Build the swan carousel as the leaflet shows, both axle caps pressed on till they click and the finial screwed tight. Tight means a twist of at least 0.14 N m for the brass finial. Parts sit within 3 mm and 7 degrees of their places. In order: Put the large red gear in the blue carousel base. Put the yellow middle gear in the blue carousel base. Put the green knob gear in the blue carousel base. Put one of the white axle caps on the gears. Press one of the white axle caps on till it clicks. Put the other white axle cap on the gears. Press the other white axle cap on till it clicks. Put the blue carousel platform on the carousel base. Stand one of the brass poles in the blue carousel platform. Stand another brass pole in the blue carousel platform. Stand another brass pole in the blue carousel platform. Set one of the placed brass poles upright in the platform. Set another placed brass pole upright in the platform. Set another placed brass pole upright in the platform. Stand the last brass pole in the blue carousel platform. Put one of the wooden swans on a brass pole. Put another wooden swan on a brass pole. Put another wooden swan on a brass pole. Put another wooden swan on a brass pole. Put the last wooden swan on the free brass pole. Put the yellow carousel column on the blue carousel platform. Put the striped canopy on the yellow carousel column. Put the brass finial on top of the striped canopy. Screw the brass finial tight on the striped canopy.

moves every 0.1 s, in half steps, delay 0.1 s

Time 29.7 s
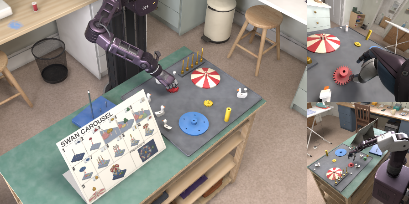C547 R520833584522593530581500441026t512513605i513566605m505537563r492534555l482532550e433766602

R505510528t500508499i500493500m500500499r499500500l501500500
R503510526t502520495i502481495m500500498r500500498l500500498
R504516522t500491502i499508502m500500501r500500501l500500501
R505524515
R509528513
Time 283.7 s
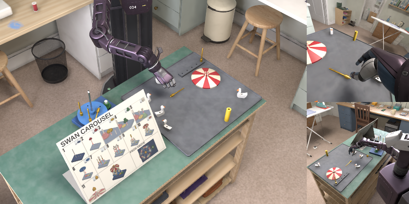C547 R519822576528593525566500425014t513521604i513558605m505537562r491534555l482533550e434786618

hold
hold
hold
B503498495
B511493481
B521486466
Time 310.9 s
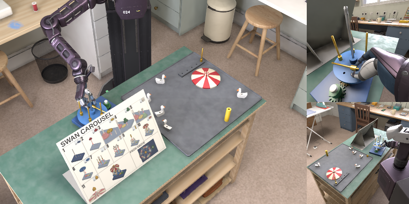C547 R427832547559573466450500413011t513523605i513556605m506536563r492534555l482533550e373783634

R509500504500506500500
Rt499498500
hold
R504500499
hold
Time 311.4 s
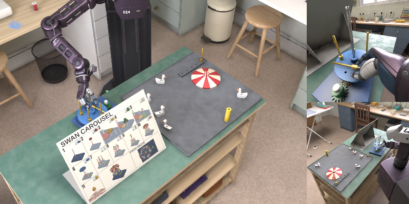C547 R428832548558573464447500415012t513522604i513556605m506536563r492534555l482533550e373784634

hold
hold
R504500499500504502500
R506500497t499500500
R506502497500504500500
hold
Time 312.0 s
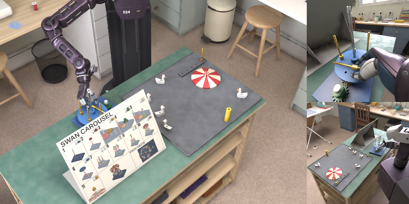C547 R429832547557573463446500416012t513522605i513556605m506536563r492534555l482533550e374785633

hold
hold
Rt500505500i500495500
hold
Rt500505500
Rt500505500i501494500
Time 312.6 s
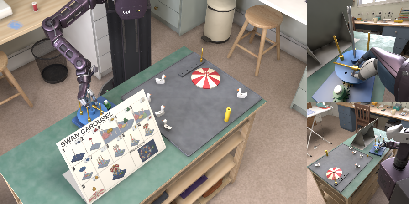C547 R429832547557573463445500416007t513525605i513552606m506536563r492534555l482533550e374785633

Rt500505500i501495500
Rt500501500
Rt500505498i501495498m500500499
Rt500509496i501491496m500500497r500500498l500500498
Rt500512496i501490496l501500498
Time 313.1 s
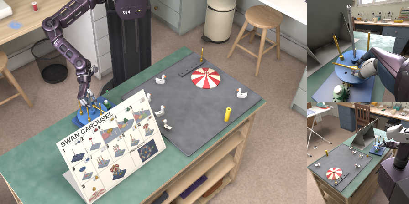C547 R429832547557573463445500416004t513527605i514550606m506537562r492534555l482533550e374785633

Rt500508498i501493498m500500497r500500497
R502498502498500500500t500509498m500500497l501500498
R502496502497500496500i501491497r500500498
R500492502497500494500t500508498i501491497m500500497r500500498l500500498
R500488502495500495500t500504499i501494498r500500498l500500498
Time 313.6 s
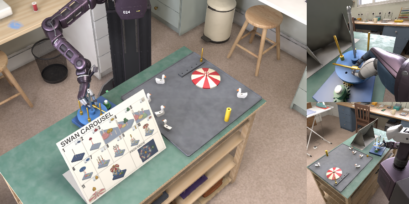C547 R429832547558572462445500416003t513528604i513550606m506537558r492534552l483533547e374785633

R499482504495500495500i501495499l500501499
R500476508r500501499
R498470513
R497466515m500500501
R497472515e489480506
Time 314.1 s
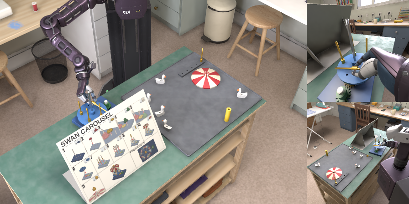C547 R428826548560569460445500416004t513527605i513550606m506537556r492534550l482534545e372784635

R500482508
hold
hold
hold
hold
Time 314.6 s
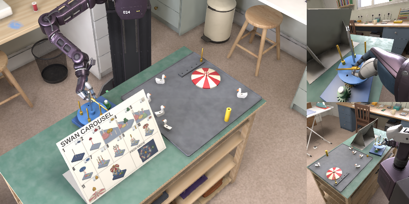C547 R428823549560569460445500416004t513527605i513550606m506537557r492535550l482534545e370781636

R503490506
R501482508
R502470512
R505460515t502505499
R519440525
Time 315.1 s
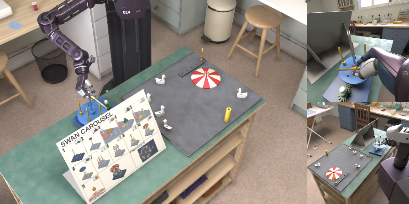C547 R428820551560569460445500416004t513527605i513550606m506537557r492535550l482534545e370780637

R539430533500496502500
R570448536503484504500
R598476534505472507500t501506498i501494497
R607498528506464509500t501507498i501492497m500500499
R607504526504460509500i501494498m500500498r499501499l500500499e537492460
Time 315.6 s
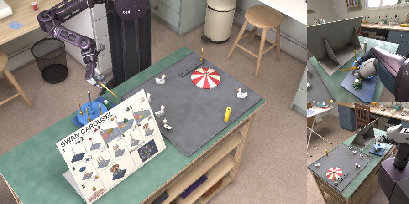C547 R443809559562572469456500410003t514527605i513550605m506537557r492535550l482534545e371776635

R599504526504460509500t500505499i500495499m500500499
R592502525502460510500
R590504522502460512500i500495499l500500501
R587506520502460512500m500500501r500500501
R585506520500460510500i501495498
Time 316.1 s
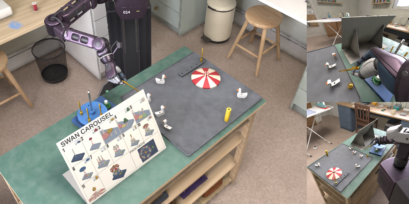C547 R467810565562578493489500401004t513527605i513550606m506537556r491535549l482534545e381775625

R583506521500460510500
R583506521498460511500
R585506520498460511500t501506498i501494498
R588508522498460511500t500505499i500495499e565486469
R590508524496460511500e574486470
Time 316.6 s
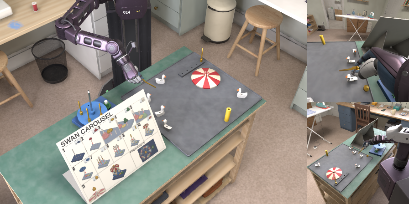C547 R487813570553584513523500403003t514527605i513550605m506537557r491535550l482534546e395773616

R594510525496460511500t501506498i501494498e578488473
R597512526496462509500t501507497i501492497m500500499r500500499l500500499
R605514527494462509500t501509497m500500498r500500498
R609520528494464509500i502491497l500501498
R603532527495474507500t501511497i502490497m500500498r500501498
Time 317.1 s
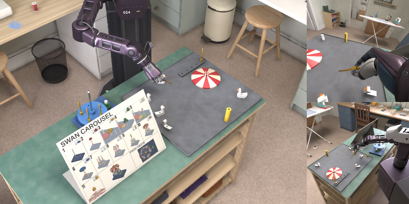C547 R511816577539589525555500416003t513527604i513549605m506537555r491535549l482534545e416771610

R586540524496486503500
R550542515498494500500t501510497m500501498
R520538506r500500499l500500499
R502522502t501508498i501491497
Rt500505499i500494498m499500500l501500500
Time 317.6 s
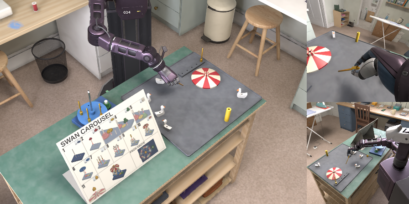C547 R525826580534590528563500422003t514528604i514550606m506538553r492536547l481535543e433776609

R500500502t500504499i500495498m499499502r500500501l501499501
Rm500499503r500499502l501499502
Ri501496499r500499503
Rm500500502l500500502
hold
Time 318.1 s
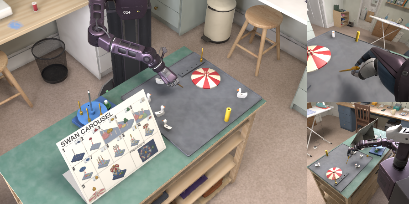C547 R525826580534590528563500422004t513527604i513550605m506537555r492535549l482534545e433777609

R498500502
hold
hold
hold
R502510502
R502520502
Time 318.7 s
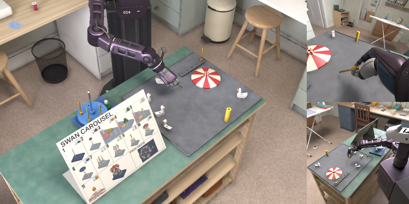C547 R525826580534590528563500422004t513527604i514550606m505537556r492535550l482534546e432777609

R500524502
R498520500
R491520494
R483524487
R481528485
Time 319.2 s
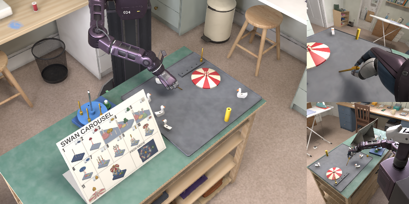C547 R524832580534590528563500422004t513527604i514550606m505537556r492535550l482534546e433780610

R483528487
R488528490
R490528492
R493528493
R493530495
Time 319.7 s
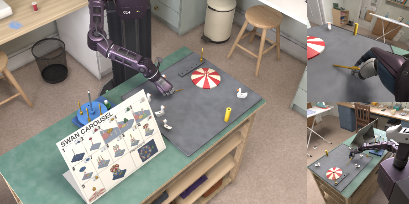C547 R520839576534590528563500422004t513527604i514550606m505537556r492535550l482534546e431785611

R496530499
R498526500
R500516500
R500506500
hold
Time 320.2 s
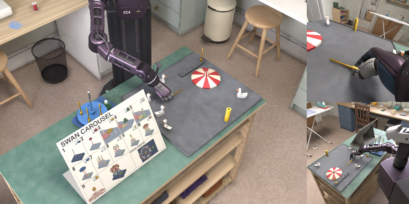C547 R519846575534590528563500422004t513527604i514550606m505537556r492535550l482534546e432789612

hold
R500498502t501502499i500497499
R500496502t499500500i500499500
Rt500498500i500502500
Rt500496500i500505500
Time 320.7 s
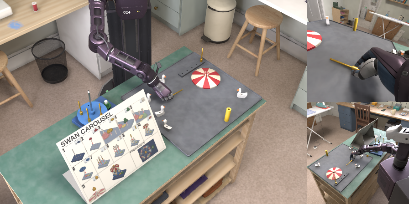C547 R519845575534590528563500422004t513527604i513550606m505537556r492535550l482534546e432789612

Rt500493500i500508500m500500502r500500501l500500501
Rt500496500i499506500m500499503r500500502l500499502
Rm500499503r500500503l501499503
Rm500499503r500500502
R503496504495500507500t500499500i500501500m500500502r500500502l501499502
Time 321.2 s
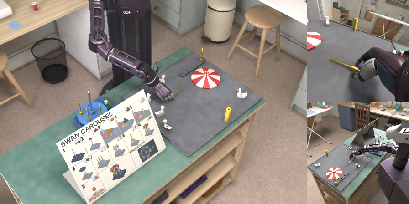C547 R519845575534590527563500422013t513521604i513558606m505536559r492535552l482533547e432789612

R505490505485500519500m500500502l500500501
R507486507477500529500r500500501l500500501
R507486507473500532500m500501501r500499501l500500501
R507486507473500532500m500501501
R507486507473500532500
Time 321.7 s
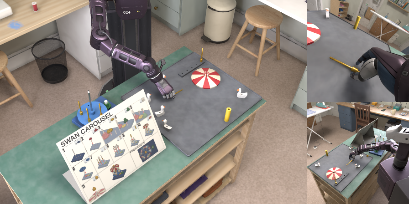C547 R519843575519597515563500422015t513520604i513559606m505536562r492535554l482533550e436782610

R507490507473500532500r500500501
R507494507474500533500
R505496507474500533500
R507498507474498533500
R507500507473498532500e549500513
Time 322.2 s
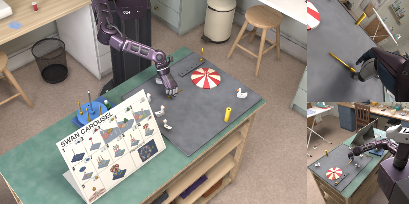C547 R520842576492599493563500422015t513520604i513559606m505537562r492534556l482533550e446776611

R507502507474500533500e542520516
R506502509475500531500e540534517
R505504507475500531500e536538520
R505502507473500532500e539536523
R505504507474500533500e544540528
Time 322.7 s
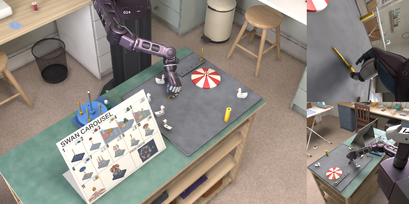C547 R520842576466590472563500423015t513520604i513559606m505537562r492534556l482533550e456780615

R505502507479500526500e533532524
hold
hold
hold
hold
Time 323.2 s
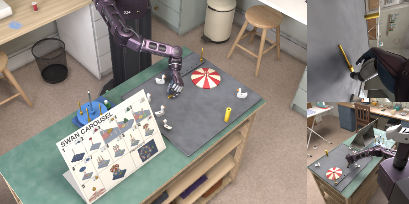C547 R521842577451578460563500423015t513520604i513559606m505537562r492534556l482533550e463786619

R500510500500498500500t500501500i500498500
R500520500
R498520500500498500500
R500514500e499518504
R500508500
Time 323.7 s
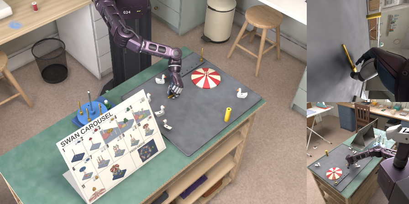C547 R521845576452578460564500423013t513521604i513557606m505537562r492534556l482533550e463788620

hold
hold
Rt500505500i500494500
hold
Ri500493499
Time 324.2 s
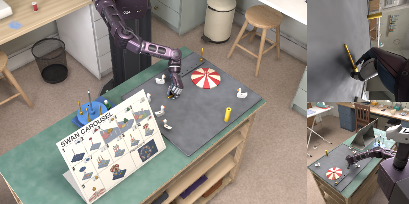C547 R521846576452578460564500423011t513523604i513555606m505537562r492534556l482533550e463789620

Rt500504500i501492499
Rt500504500
Rt500504500
Rt501503499r500500499
Rt501507498i502491497m500500498r500500498l500500498
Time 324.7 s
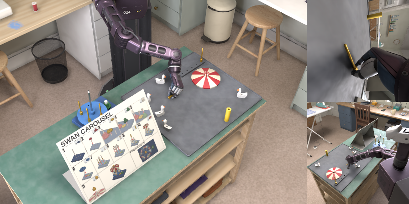C547 R521846576452578460564500423004t512527605i513550606m505537562r492534556l482533550e463789620

Rt501510496i502488495m500500497
Rr500500497l501500498
R498498502502500498500t501511497i502488496m500500497l501501498
R498492502505500495500r500500498
R498482500512500488500t501510497i502490497m500500497r500500498l500500498
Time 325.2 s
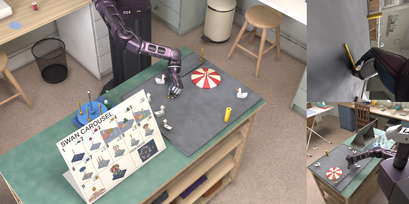C547 R521846576453579460564500423003t513527604i513549605m505537559r492534552l483533547e462789620

R498472498518500478500t501507498i501494498r500500498l500500498
R496472499518500478500t500506499m500500497r500500498
R498482500512500486500m500500499r500501499l500501499
hold
Ri501495498m500500501
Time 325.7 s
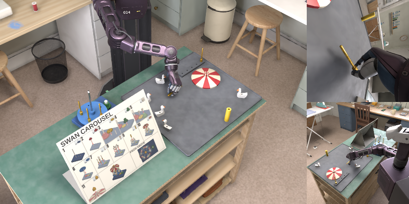C547 R520841576464588470564500423004t512526605i514549605m506537555r492534550l482534545e455787616

hold
R496496501
R480484494502502498500
R459466487505506493500
R438446483512514486500e431446470
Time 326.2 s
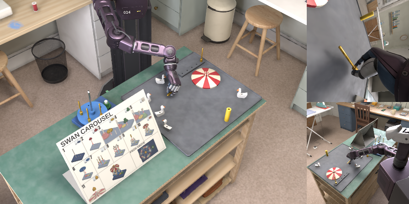C547 R518839575465589471564500423004t512527605i514549605m506537556r492535550l482534545e454786615

R422432486516520479500e414418467
R419430489519524474500t502507498i501493499l500500501e410410474
R421440493521526472500t502508497i501492498e405424483
R423446492521526470500t502509497i501491497m500500499r500500499l500500499
R425454490519526470500t501510497i501489496m500500498r500501498
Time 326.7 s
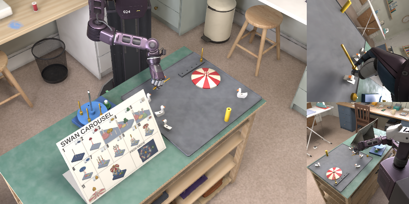C547 R500825572481598489549500413003t513527604i514550606m506537556r492535550l482534546e433769609

R427456490516524468500t501511497i501489496
R429462489514524469500m500500498l500501499
R429466489514524469500t501508498i501492498r499501499l500501499
R428472487512524469500t501506499i501495499r499500500
R430476487512524467500m500500501r500499501l500499501
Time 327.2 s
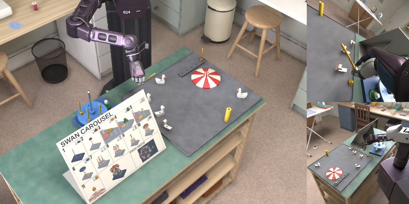C547 R482815570507600504530501405003t513527605i513549606m506537554r492536548l482535544e409766611

R428478485510524466500i501494498m500500502r500499502
R430480485508524468500t500505498l501499502
R428484485508524468500
R428488483506524466500
R428492483503522465500
